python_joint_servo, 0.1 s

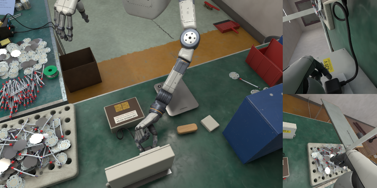R joints 103 35 -75 107 71 -96 68, 467 -77 446, 0 0 -100, 100 0 0, 96, tips 15 -12 123, 21 106 124, 4 106 125, -13 107 122, -28 104 102. L joints 50 29 -86 40 -79 -22 88, 661 280 103, 77 51 -38, -58 81 -6, 22, tips 15 -21 123, 15 -72 125, 6 -45 63, -10 -43 56, -22 -42 51. Torso joints 614. Camera 953 409 903, -53 -26 -80, -41 91 -3
right.servo_j([1.795, 0.617, -1.310, 1.872, 1.247, -1.676, 1.194])
right.gripper.move(0.096)
right.move_thumb(0.015, -0.012, 0.123)
right.move_index(0.021, 0.106, 0.124)
right.move_middle(0.004, 0.106, 0.125)
right.move_ring(-0.013, 0.107, 0.122)
right.move_little(-0.028, 0.104, 0.102)
left.servo_j([0.875, 0.506, -1.498, 0.695, -1.384, -0.386, 1.542])
left.gripper.move(0.022)
left.move_thumb(0.015, -0.021, 0.123)
left.move_index(0.015, -0.072, 0.125)
left.move_middle(0.006, -0.045, 0.063)
left.move_ring(-0.010, -0.043, 0.056)
left.move_little(-0.022, -0.042, 0.051)
torso.move(0.614)

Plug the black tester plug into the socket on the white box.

left.servo_j([0.838, 0.547, -1.449, 0.817, -1.252, -0.403, 1.352])
left.gripper.move(0.033)
left.move_thumb(0.015, -0.014, 0.124)
left.move_index(0.015, -0.081, 0.125)
left.move_middle(0.006, -0.043, 0.071)
left.move_ring(-0.010, -0.041, 0.062)
left.move_little(-0.021, -0.040, 0.056)
